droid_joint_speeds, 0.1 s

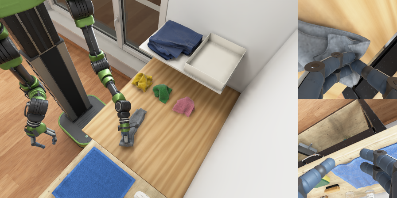R joints 13 -13 144 -43 -107 -95, 376 -363 231, 40 -11 -91, 33 94 4, 37, tips 0 -27 146, 12 27 146, -12 27 146. L joints -20 13 79 38 -35 137, 638 -47 63, 32 -29 -90, 66 -62 43, 0, tips 0 14 143, 12 3 145, -12 1 144. Torso joints 672. Base. Camera 953 -297 1241, -30 43 -85, 77 64 5

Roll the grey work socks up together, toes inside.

[0.00, 0.00, 0.00, 0.00, 0.00, 0.00, 0.71, 0.000, 0.000, 0.000, 0.000, 0.000, 0.000, 0.000, 0.000, 0.000, 0.00, 0.00, 0.00, 0.00, 0.00, 0.00, 1.00, 0.000, 0.000, 0.000, 0.000, 0.000, 0.000, 0.000, 0.000, 0.000, 0.000, 0.000, 0.000, 0.00]
